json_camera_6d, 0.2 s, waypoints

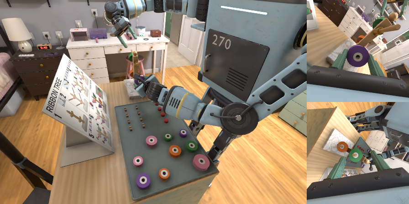R -139 -361 875, 53 85 5, 76 -44 -47, 72. L -71 -111 789, -41 -33 85, 75 -65 11, 56. Base. Camera 530, 4 -78 -62
{"right": {"position": [-0.139, -0.361, 0.875], "rotation": [0.374, -0.290, 0.881, 0.762, -0.444, -0.470], "gripper": 0.072}, "left": {"position": [-0.071, -0.111, 0.789], "rotation": [-0.518, -0.680, -0.519, 0.750, -0.653, 0.106], "gripper": 0.056}, "base": [0.000, 0.000, 0.000]}

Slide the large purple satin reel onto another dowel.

{"right": {"position": [-0.139, -0.361, 0.876], "rotation": [0.381, -0.296, 0.876, 0.762, -0.436, -0.479], "gripper": 0.072}, "left": {"position": [-0.083, -0.120, 0.829], "rotation": [-0.514, -0.685, -0.516, 0.751, -0.650, 0.114], "gripper": 0.047}, "base": [-0.001, 0.000, 0.000]}
